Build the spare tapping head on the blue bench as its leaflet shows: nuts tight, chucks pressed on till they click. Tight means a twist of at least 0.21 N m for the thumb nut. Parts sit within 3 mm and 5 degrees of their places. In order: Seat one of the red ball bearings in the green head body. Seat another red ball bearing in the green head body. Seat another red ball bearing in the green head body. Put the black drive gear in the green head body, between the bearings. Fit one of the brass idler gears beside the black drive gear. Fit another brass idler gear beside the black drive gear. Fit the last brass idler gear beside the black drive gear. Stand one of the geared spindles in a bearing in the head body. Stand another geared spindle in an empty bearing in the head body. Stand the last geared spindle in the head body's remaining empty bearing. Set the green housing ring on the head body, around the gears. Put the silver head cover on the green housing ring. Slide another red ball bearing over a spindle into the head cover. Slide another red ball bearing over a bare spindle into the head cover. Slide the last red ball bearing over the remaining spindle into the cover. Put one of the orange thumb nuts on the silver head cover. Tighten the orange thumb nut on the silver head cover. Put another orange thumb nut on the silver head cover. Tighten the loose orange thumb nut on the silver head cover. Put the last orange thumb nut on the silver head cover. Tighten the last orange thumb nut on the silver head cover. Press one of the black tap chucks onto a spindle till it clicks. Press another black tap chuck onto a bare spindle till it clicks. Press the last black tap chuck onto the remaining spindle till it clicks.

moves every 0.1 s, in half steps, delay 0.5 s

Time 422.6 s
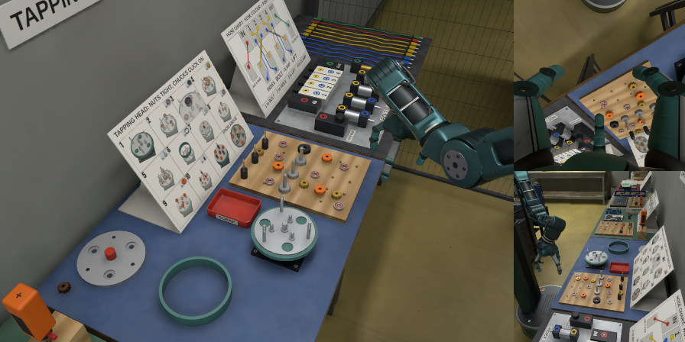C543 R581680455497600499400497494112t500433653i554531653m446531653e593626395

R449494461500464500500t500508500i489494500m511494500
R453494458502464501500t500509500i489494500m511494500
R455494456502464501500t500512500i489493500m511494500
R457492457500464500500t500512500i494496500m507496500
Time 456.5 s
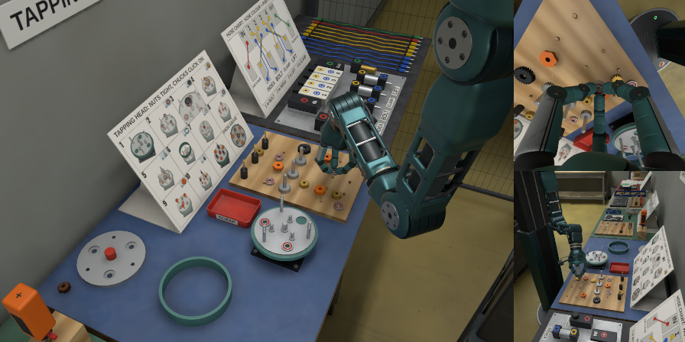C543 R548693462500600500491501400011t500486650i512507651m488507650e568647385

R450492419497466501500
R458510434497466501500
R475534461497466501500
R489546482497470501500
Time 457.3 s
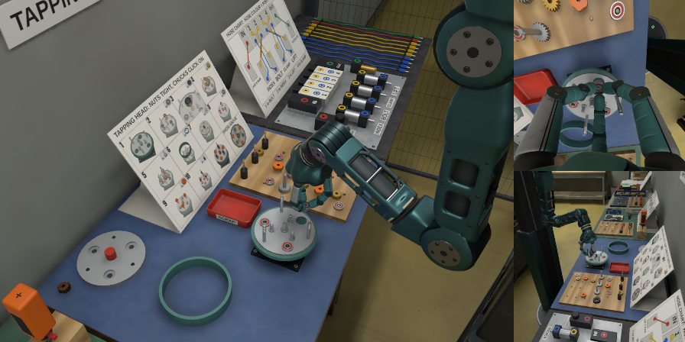C543 R526688427501600501541500409011t500486650i512507651m488507650e581646369

R503506499499500516500
R503510499499500529500
R503510499502500521500
R502510501501500509500
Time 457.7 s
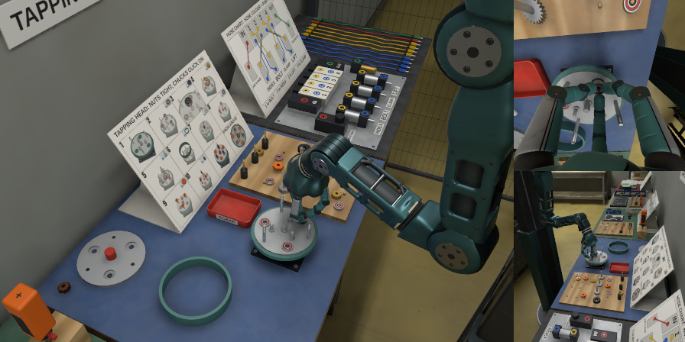C543 R526694425500600500551500414011t500486650i512507651m488507650e583646367

R500508500
hold
hold
R500502500501500498500
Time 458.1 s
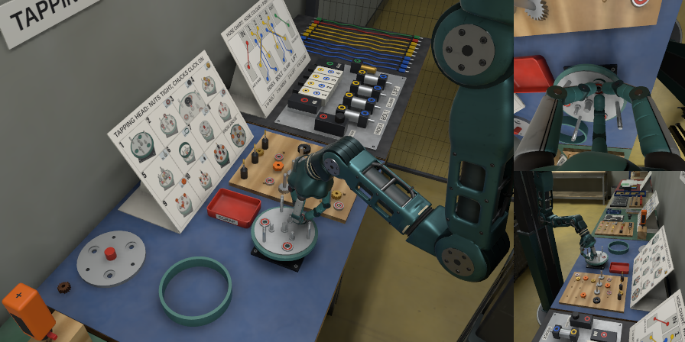C543 R525695425488599500550506414011t500486650i512507651m488507650e585645362

R498504499501500492500
R496504501500500485500
R494504500500500481500
R491506501500500481500
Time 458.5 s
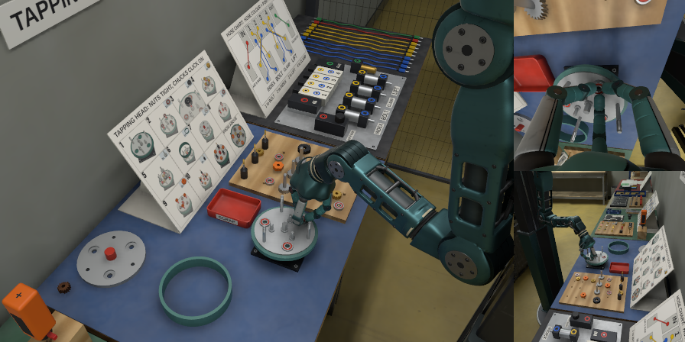C543 R526696425486599500550507414011t500486650i512507651m488507650e586644360

hold
R496506501499500496500
hold
hold
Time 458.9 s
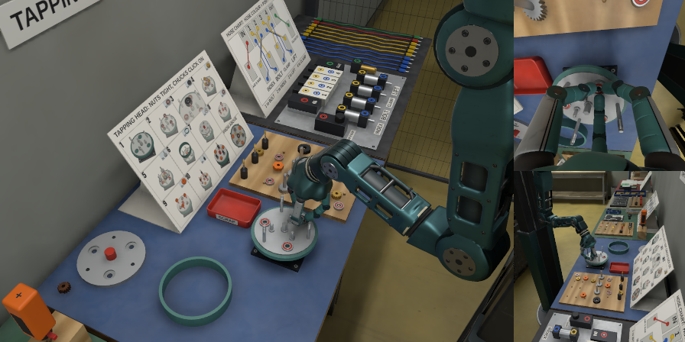C543 R525696425493600501551504414011t500486650i512507651m488507650e585645363

R496502499
R492496499498500499500
R494492500
R496490501
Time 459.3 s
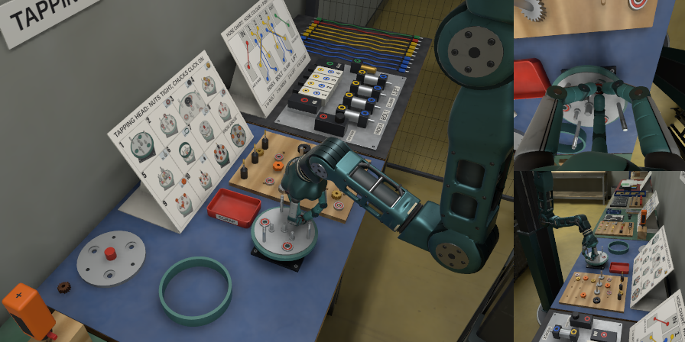C543 R524696425500600501551501414011t500486650i512507651m488507650e583646367

R500490500
R500490500
R500494500
hold
hold
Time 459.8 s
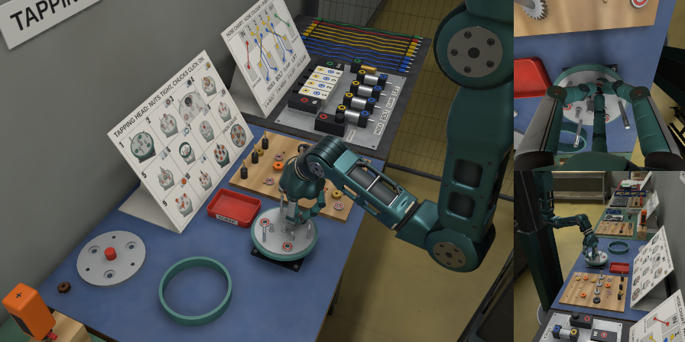C543 R524695425500600500551500414011t500486650i512507651m488507650e583646368

R506504502497500497500
R510510501495500496500
R506510500494500494500
R502510501494500494500
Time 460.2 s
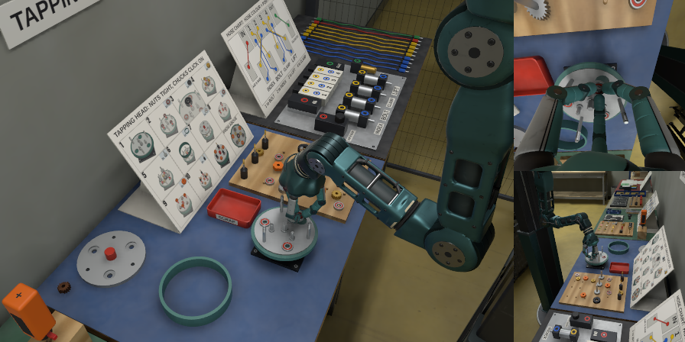C543 R523693425500600500551500414011t500486650i512507651m488507650e582646368

R499506504495500496500
R497504503499500497500
R497504497509500497500
R498504493518500497500
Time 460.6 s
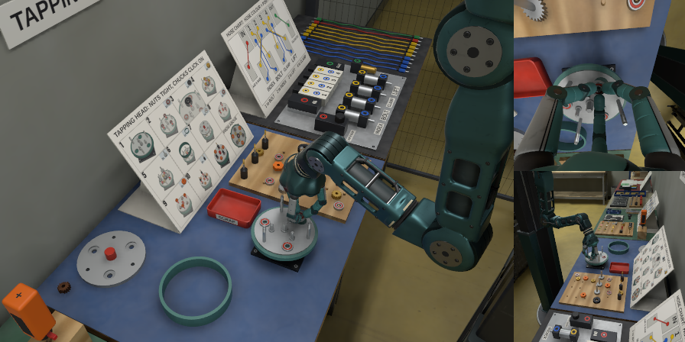C543 R524694425501600498551498414011t500486650i512507651m488507650e582646368

R503504490515500505500
R507504492510498514500
R509504497501498517500
R510504503491500516500
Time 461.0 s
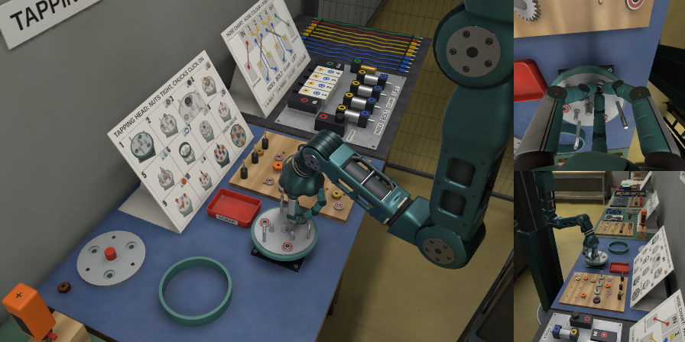C543 R524696426505600495551493414011t500486650i512507651m488507650e580647370

R504504508484500505500
R499502510482500496500
R494502506491500489500t500506497i490494494m509495495
R491500501502500486500t500505498i492495496m507496496
